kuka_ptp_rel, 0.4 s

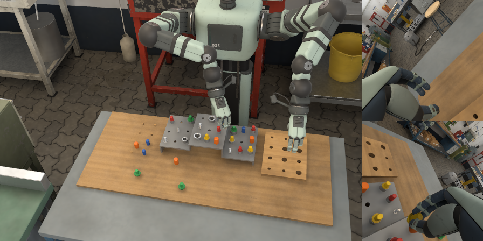R joints 113 11 75 107 59 17 -22, 474 55 1016, 0 0 -100, 88 48 0, 6, tips 13 30 105, 20 49 106, 5 47 105, -8 35 49. L joints 142 37 24 102 35 -1 -28, 572 302 1053, 0 -1 -100, -100 -9 0, 26, tips 12 -19 104, 20 -58 105, 5 -59 105, -8 -34 55. Torso joints 773. Base. Camera 1514 213 2103, -67 -21 -71, -23 97 -7

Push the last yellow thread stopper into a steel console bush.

R: PTP_REL {A1 0.75, A2 12.21, A3 -2.64, A4 7.24, A5 3.14, A6 2.84, A7 4.04}
R: GRIP(0.0)
L: PTP_REL {A1 -0.01, A2 0.04, A3 -0.03, A4 -0.08, A5 -0.03, A6 -0.06, A7 -0.08}
L: GRIP(26.5)
